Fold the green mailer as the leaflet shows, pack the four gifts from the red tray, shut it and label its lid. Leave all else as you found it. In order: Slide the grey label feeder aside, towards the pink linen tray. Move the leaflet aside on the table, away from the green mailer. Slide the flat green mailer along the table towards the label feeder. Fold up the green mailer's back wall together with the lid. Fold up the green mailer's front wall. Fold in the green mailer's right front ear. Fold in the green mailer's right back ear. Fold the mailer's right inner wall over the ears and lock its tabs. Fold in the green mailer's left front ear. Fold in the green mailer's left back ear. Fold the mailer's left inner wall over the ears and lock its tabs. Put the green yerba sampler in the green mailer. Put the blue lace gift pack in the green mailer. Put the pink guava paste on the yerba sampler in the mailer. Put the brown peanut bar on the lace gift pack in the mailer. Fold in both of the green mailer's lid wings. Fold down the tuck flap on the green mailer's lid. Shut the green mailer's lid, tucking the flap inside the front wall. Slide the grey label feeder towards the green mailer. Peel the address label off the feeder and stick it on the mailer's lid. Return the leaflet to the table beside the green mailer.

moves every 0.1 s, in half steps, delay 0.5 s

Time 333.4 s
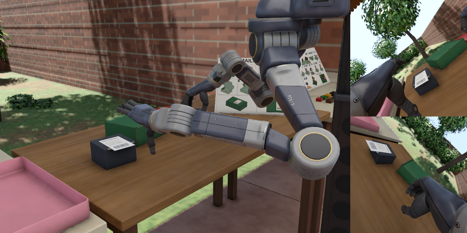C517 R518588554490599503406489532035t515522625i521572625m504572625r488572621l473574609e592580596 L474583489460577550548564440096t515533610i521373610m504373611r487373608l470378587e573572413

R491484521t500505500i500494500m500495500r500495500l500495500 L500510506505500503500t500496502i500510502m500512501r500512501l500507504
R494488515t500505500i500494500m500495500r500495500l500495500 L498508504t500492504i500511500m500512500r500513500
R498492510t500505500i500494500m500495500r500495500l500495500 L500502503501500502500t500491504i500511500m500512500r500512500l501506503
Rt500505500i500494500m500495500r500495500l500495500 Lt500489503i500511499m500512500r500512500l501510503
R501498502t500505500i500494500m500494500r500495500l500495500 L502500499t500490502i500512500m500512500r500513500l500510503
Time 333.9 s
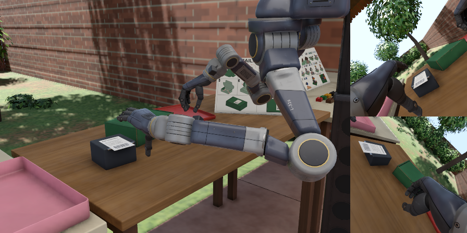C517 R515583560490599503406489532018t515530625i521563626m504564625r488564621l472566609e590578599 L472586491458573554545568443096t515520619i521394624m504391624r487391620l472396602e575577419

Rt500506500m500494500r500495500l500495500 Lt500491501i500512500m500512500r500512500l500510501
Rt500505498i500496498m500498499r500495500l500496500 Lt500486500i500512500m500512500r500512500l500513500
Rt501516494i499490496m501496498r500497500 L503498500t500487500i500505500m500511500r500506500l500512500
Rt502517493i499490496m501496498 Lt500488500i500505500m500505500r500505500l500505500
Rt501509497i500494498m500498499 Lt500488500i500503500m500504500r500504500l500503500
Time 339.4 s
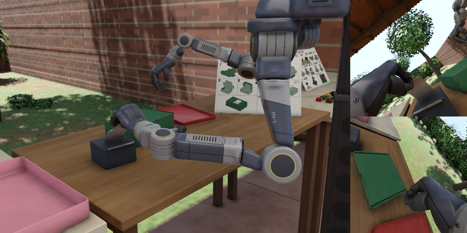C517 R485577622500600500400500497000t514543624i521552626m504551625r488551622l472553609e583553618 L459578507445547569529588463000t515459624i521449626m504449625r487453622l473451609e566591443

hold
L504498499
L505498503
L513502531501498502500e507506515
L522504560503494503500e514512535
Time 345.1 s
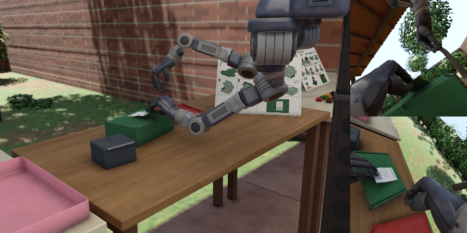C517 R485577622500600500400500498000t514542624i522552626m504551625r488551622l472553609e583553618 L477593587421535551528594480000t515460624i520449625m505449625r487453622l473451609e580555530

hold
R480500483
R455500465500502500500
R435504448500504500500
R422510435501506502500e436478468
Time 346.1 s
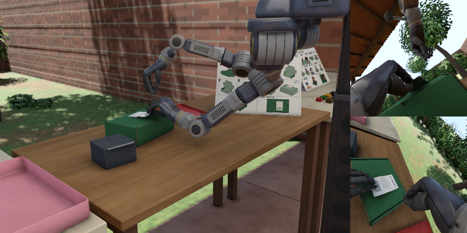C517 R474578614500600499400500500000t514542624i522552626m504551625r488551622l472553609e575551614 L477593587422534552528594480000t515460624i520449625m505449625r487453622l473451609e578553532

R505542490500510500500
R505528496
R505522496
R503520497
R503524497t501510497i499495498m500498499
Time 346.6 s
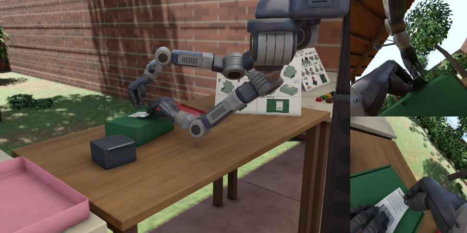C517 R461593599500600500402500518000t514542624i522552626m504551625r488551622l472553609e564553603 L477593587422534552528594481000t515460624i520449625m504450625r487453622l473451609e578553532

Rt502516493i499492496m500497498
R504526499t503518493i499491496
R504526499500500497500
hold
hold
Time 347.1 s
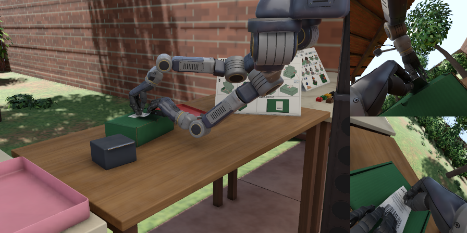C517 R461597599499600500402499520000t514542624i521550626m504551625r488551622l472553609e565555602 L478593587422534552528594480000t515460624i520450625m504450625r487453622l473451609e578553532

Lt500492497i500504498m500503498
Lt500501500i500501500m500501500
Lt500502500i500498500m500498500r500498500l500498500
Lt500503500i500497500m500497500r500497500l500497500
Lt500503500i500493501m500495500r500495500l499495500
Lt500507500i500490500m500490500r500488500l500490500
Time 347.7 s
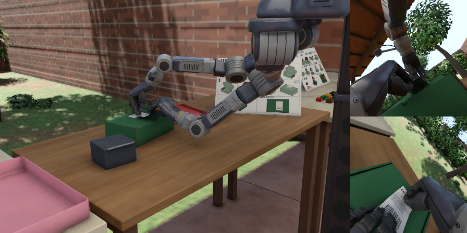C517 R461597599498600500402498520000t514544623i521550625m504551624r488551622l472553609e565555602 L478593587422534552528594480000t515460624i520450625m504450625r487453622l473451609e578554532

Lt500511500i500489500m500489500l500486500
Lt500511499r501493499l500489500
Lt500508499r500493500l500492500
hold
hold
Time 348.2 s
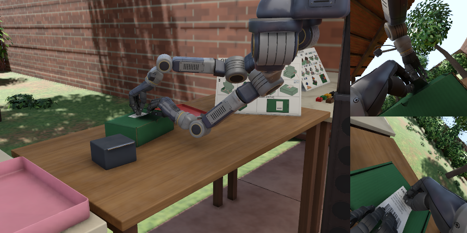C517 R461597599498600500402498520000t513544623i521550625m504551624r488551622l472553609e565555602 L478593587422534552528594481004t515465624i521445626m504446625r487449622l472447609e578554532

Lt500501500
hold
L500498497t500500501
L500496497
L500494497t500499501
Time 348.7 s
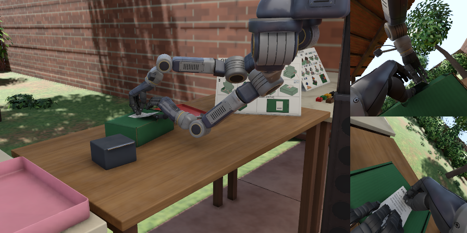C517 R461597599498600500402498520000t513544623i521549625m504551624r488551622l472553609e565555602 L477593587422534552528594481025t515476624i521436625m504436625r487436621l472433609e578553532

L499496496507500496500t500498500
L499496493517500489500
L502496490521500485500t500498500
L507496489522500486500t500497499
L508498488519500489500
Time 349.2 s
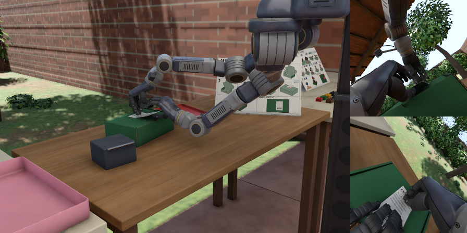C517 R461597599498600500402498520000t513544623i521550625m504551624r488551622l472553609e565555602 L478592587422534552528594481025t515476624i521436625m504436625r487435622l472433609e578553532

L512496487514500491500t500495499
L512496487506500495500
L509498492503500497500
hold
hold
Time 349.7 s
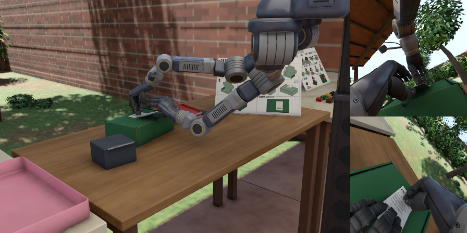C517 R461597599498600500402498520000t513544623i521549625m504551624r488551622l472553609e565555602 L478591586425533557537593495025t515476625i521436625m504436625r487435622l472433609e579552533

hold
hold
hold
hold
L497502500
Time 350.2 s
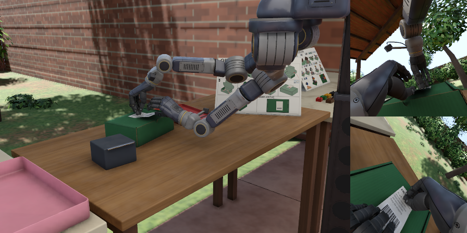C517 R461597599498600500402498520000t513545623i522549625m504551624r488551622l472553609e565555602 L480591584426532559540592500021t515471624i521436625m504436625r487435622l472433609e581551532

L496502501
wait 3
L511500491498500501500
L523500483496500501500
L529496481493500501500
L528492477487500500500
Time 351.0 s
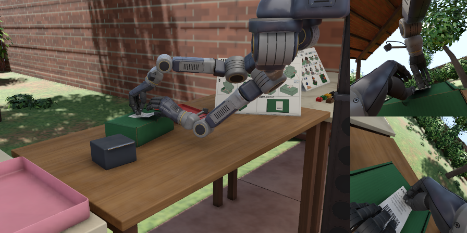C517 R461597599498600500402498520000t513545623i522549625m504551624r488551622l472553609e565555602 L479591585426532559540592500020t515471624i521436625m504436625r487435622l472433609e580551532

L526482462475502498500
L520470449465504493500
L507466450464502488500
L496472459471500488500
L494484474484500493500
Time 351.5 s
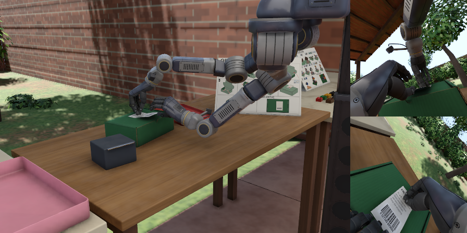C517 R461597599498600500402498520000t513545623i522549625m504551624r488551622l472553609e565555602 L484591581426534557539592496020t515471624i521436625m504436625r487435622l472433609e587550531

L494494490
L497500497499500498500
L499500498
hold
hold
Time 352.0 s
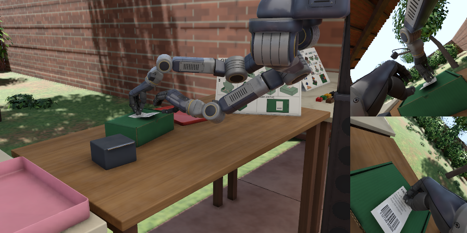C517 R461597599498600500402498520000t513545623i522549625m504551624r488551622l472553609e565555602 L488584569430555546546584470020t515471624i521436625m504436625r487435622l472433609e600543529

R509510495
R515496490
R529494478e519508513
R542496472e529516515
R533506480
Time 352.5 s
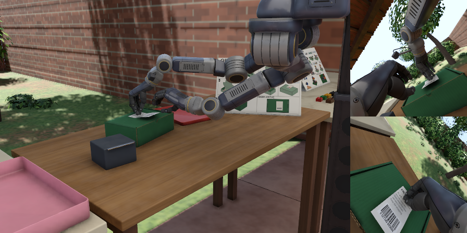C517 R461597599498600500402498520000t513545623i522549625m504551624r488551622l472553609e565555602 L487584569431556546547583469020t515471624i521436625m504436625r487435622l472433609e600543529

R512516490
R500516497
R502514496
R511502491t503511496i499493497m500497499
R523494483t502502499i500498499m500499500
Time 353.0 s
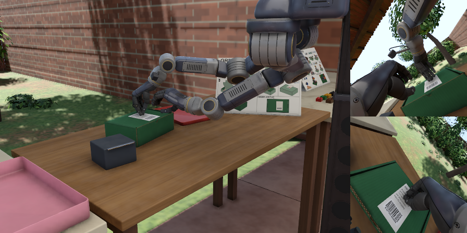C517 R466596595500600500402500520000t513545623i522551625m504551625r488551622l472553609e569558604 L487584569431556546547583469020t515471624i521436625m504436625r487435622l472433609e600542528

R535492476t501500499i500498499m500499500
R542494472m500499500
R529506481i499498500
R509516492
R500514497
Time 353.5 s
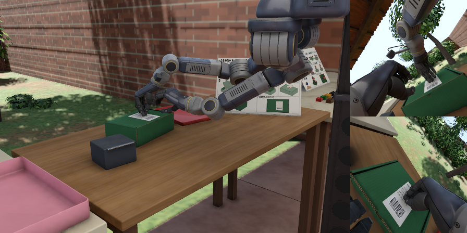C517 R469597593500600500402500520000t513545623i522551625m504552625r488551622l472553609e571560605 L487584569431556546547583469020t515471624i521436625m504436625r487435622l472433609e600542529

R500512497
hold
R502512499t502506498i500499499
Rt503513496i500495498m500498499
Rt503517494i499493497m501497499
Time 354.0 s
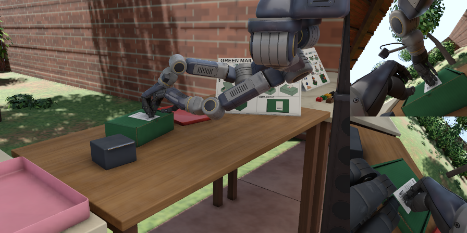C517 R475597589499600500402499520000t513542623i521550625m504551625r488551622l472553609e575563605 L487584569431556546547583469020t515471624i521436625m504436625r487435622l472433609e600542529

R503508497 L496498495t500504500i500495500m500495500r500495500l500495500
R503490497t503505498i499501499m500505500r499507501l499506501 L482484479t500513500i500487500m500487500r500487500l500487500
R502466499t502486502i501518502m500513501r500514501l499515501e491482511 L464468460t500521500i500479500m500479500r500479500l500480500e481504508
R503438500500502500500t502473502i501526501m500524501r500526501l500524500e487470516 L456460448t500526500i500475500m500475500r500481501l500480499e470502515
R509422508499506498500i501521500m500519500r501520500 L455460441t500524501i500474500m500478501r500479500l500480495e463504515
R523410525496514498500t500481500i499514498m500513499r500512499l501512499 L456466435t500518499i500482499m500478499r500480500l501487495e456512513
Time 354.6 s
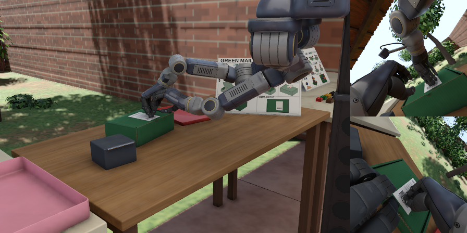C517 R475597589499600500402499520000t513545623i522549625m504550625r488551622l472553609e575563605 L487584569431556546547583469021t515471624i521435625m504436625r487435622l472433609e600543529

R536404543496524498500i498506499m500507500r500505499l501506499 L455478431t500513498m500486499l500488494e451520513
R548408557495530497500m500504500 L457486427i500496499m500492499r500491499e447524511
R557418564493536495500 L460490424500498500500t500505499r500495499e443526507
R563428572492538494500 L461492423e444526505
R570438577494538492500 L465492422500496500500e442528499
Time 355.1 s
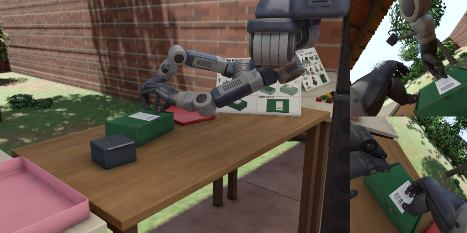C517 R476586590500600500402500522032t515524625i523572627m504571626r487573623l472575610e573558608 L478576559431556546547583469077t515499625i521406626m504408626r487411622l472407608e594543531

R576448577495538494500 L469494419500494500500e445528497
R581456578493538495500 L471494420500494500500e445526494
R588462573493538495500 L474494420500494500500e445526491
R595466566492538494500 L478494419499492498500e447526487
R600468560492538494500e565470537 L482496416500492497500e450526487
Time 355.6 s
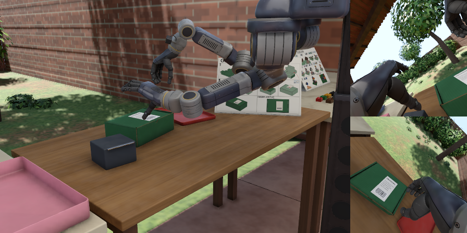C517 R491561608502600492415506552047t515516624i521578626m504578625r487578622l472580609e578549618 L465572537431556545547583469096t515512623i521396625m504394625r487394621l472396603e577551533

R603470554493538495500e590446547 L483496415500490497500e447524484
R608474553495538494500e603434544 L486496415499490498500e449522480
R608474550492538494500e608430532 L490496417499490498500e452522478
R608476547492536494500e612426521 L493496414499490498500e454522476
R608478547493536495500e616422507 L495498413499488498500e454524473
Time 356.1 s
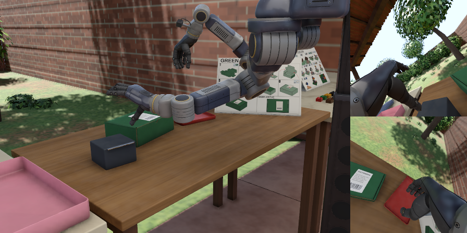C517 R515550628502599484439514578047t515516624i521578626m504578625r487578622l472580609e592545626 L457571515429557540550582472096t515512623i521396625m504394625r487393621l472396603e563558531

R608480547493536495500e616418491 L497498413499488498500e457522471
R609480549493534495500e610416478 L500498416500488497500e459520470
R608482550493532495500e604414465 L503498419500488497500e461518470
R608484553495530497500e587428458 L505500425499490498500e466518469
R606486557496528495500e568464463 L505500441499492498500
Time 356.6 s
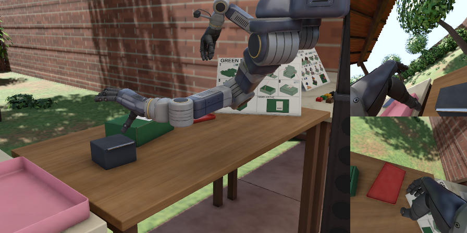C517 R542544641501598478468521592047t515516624i521578626m504578625r487578622l472580609e617530633 L454570495427559533554581475096t515512623i521396625m504394625r487393621l472396603e552563526

R603488560496524495500e548490473 L504500458500494500500
R598490566497522497500e539500478 L502500477500496500500
R596490571497520497500e527498482 L501500492
R592492574497516497500e517498489
R584494581499512498500e503498497
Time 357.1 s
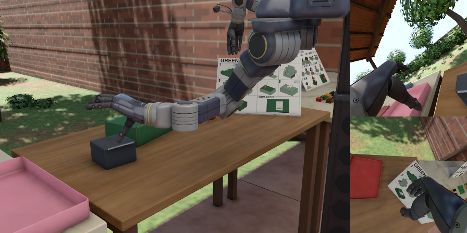C517 R574539657496596473502528596047t515516624i521578626m504578625r487578622l472580609e650507624 L454570471425561524558579481096t515512623i521396625m504394625r487393621l472396603e539570516

R570502590e488498508
R556512591502502499500e474500516 L500500497
R535518578
R516522560502500499500
R504516533
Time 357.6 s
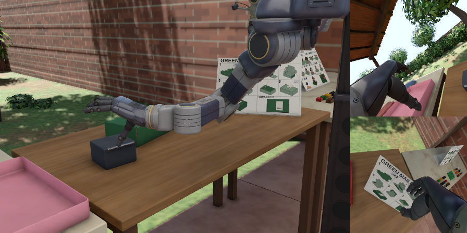C517 R600537677493595470521531593047t515516624i521578626m504578625r487578622l472580609e656506620 L454570467424561522559579482096t515512623i521396625m504394625r487393621l472396603e538570515

R501506510
hold
hold
hold
hold
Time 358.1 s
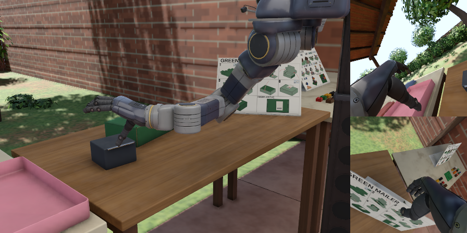C517 R612541698492595469523532592047t515516624i521578626m504578625r487578622l472580609e649507624 L454570467424561522559579482096t515512623i521396625m504394625r487393621l472396603e538571514

hold
R500498497
R499498496 L502500496
hold
R500496494 L502500496
hold
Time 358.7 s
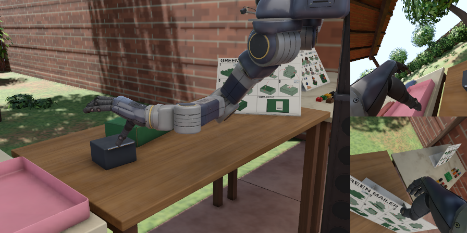C517 R611542698493595470523531592047t515516624i521578626m504578625r487578622l472580609e649508625 L454570467424561522559579482096t515512623i521396625m504394625r487393621l472396603e538571514

hold
hold
R499514490t500506500i500495500m500495500r500495500l500494500 L512504477500498500500
R497528481 L522508455500496500500
R496534477t500506500i500495500m500495500r500495500l500494500 L529510444500496500500
R496532477t500504500i500494500m500495500r500494500l500494500 L529510441500496500500
